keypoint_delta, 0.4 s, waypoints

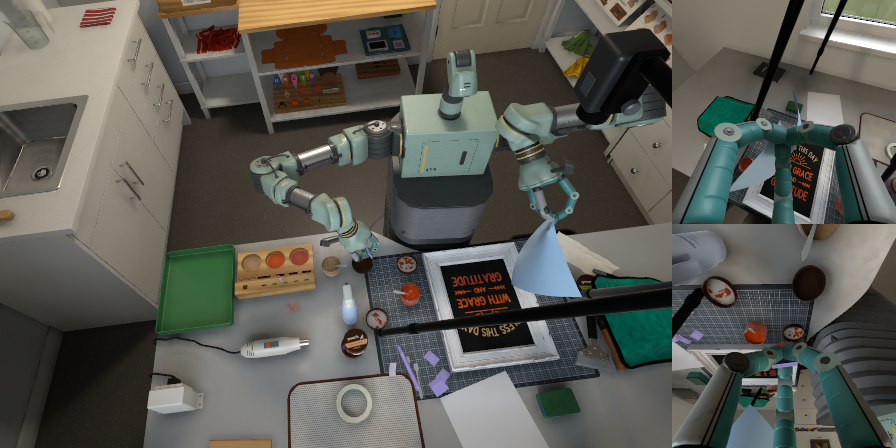R 24 1081 582, 34 94 3, 38 -17 91, 1, tips 0 -8 146, 7 0 146, -9 7 147. L 453 800 496, 37 57 -73, -63 -42 -65, 0, tips 0 7 132, 7 0 132, -5 -5 132. Base. Camera 1280, -6 84 53, 100 7 0

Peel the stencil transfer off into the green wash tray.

R501500499501499505497501496t500510494i485495491m516488489 L500501499501497498506500504t500487490i483506486m516511486 B500500500
